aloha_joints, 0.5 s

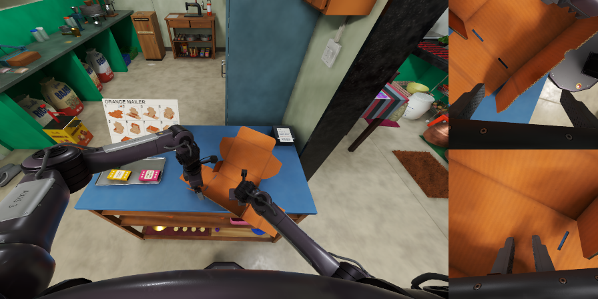R joints 6 16 -39 88 -10 -68 51, 466 -77 817, 33 0 -95, -1 -100 0, 25. L joints 69 30 -92 83 -73 -10 63, 473 107 919, -5 -10 -99, -97 -22 7, 110. Torso joints 871. Base. Head 0 50. Camera 132 0 1577, 64 0 -77, 0 -100 0
[1.208, 0.523, -1.600, 1.444, -1.272, -0.181, 1.103, 1.00, 0.110, 0.277, -0.685, 1.534, -0.171, -1.180, 0.896, 0.23, 0.871, 0.000, 0.000, 0.000, -0.002, 0.872]

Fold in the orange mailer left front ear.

[1.239, 0.474, -1.637, 1.335, -1.306, -0.085, 0.829, 1.00, 0.107, 0.272, -0.681, 1.518, -0.179, -1.177, 0.894, 0.23, 0.870, 0.000, 0.000, 0.000, -0.001, 0.872]
